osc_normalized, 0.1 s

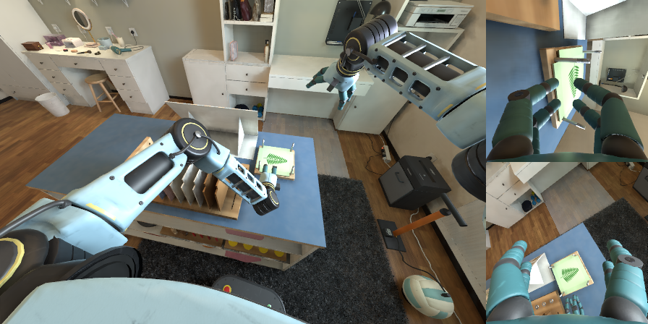R 733 -100 1156, 62 4 -79, -33 -89 -30, 112, tips 19 -66 131, 19 66 131, -19 66 131, -19 -66 131. L 571 39 845, 89 8 -46, 46 -1 89, 20, tips 19 17 131, 19 -19 132, -19 -17 132, -19 17 131. Base. Head 17 50. Camera 129 22 1425, 62 19 -76, 29 -96 0

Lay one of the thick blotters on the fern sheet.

[0.000, 0.000, 0.000, 0.000, 0.000, 0.000, -1.00, 0.000, 0.000, 0.000, 0.000, 0.000, 0.000, 0.000, 0.000, 0.000, 0.000, 0.000, 0.000, -0.090, 0.034, 0.138, 0.114, 0.127, -0.095, 0.62, 0.000, 0.000, 0.000, 0.000, 0.000, 0.000, 0.000, 0.000, 0.000, 0.000, 0.000, 0.000, 0.000, 0.000, 0.000, 0.000, 0.000]
